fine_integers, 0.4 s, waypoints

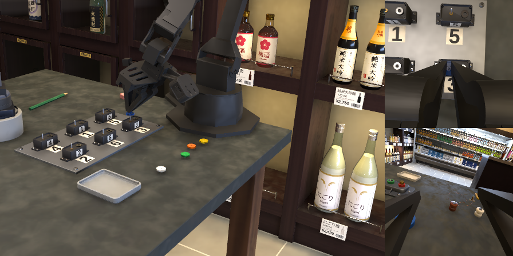R 295 -564 1051, 75 66 -7, 64 -70 31, 66. L 68 268 903, -34 -25 -91, -57 82 -1, 5. Camera 1042 -35 1278, -84 39 -38, 40 92 5
29486,-56357,105105,-18367,-10488,-19341,6600,6806,26823,90268,8058,-26030,1909,454

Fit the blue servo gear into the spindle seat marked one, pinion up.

29484,-56353,105098,-18365,-10483,-19354,6600,6703,24746,91817,7527,-26185,1650,0
